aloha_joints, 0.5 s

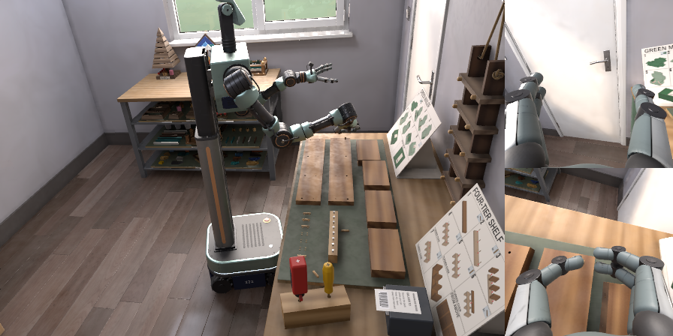R joints 26 -6 83 36 -93 8, 589 -40 883, 18 67 -72, 98 -6 19, 13, tips 0 -16 129, 12 14 131, -12 15 131. L joints -5 15 128 0 -32 91, 588 269 1088, 100 -3 1, -2 -97 -24, 126, tips 0 75 145, 12 -74 147, -12 -74 147. Torso joints 707. Base. Camera 82 -1827 1784, 1 86 -51, 99 -6 -10
[-0.093, 0.253, 2.239, -0.004, -0.558, 1.585, 1.00, 0.000, 0.075, 0.145, 0.012, -0.074, 0.147, -0.012, -0.074, 0.147, 0.450, -0.108, 1.442, 0.624, -1.618, 0.147, 0.10, 0.000, -0.016, 0.129, 0.012, 0.014, 0.131, -0.012, 0.015, 0.131, 0.707, 0.000, 0.000, 0.000]

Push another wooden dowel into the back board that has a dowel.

[-0.091, 0.251, 2.236, -0.003, -0.557, 1.581, 1.00, 0.000, 0.075, 0.145, 0.012, -0.074, 0.147, -0.012, -0.074, 0.147, 0.451, -0.108, 1.439, 0.624, -1.616, 0.146, 0.10, 0.000, -0.015, 0.129, 0.012, 0.014, 0.130, -0.012, 0.015, 0.131, 0.707, -0.011, 0.042, -0.179]
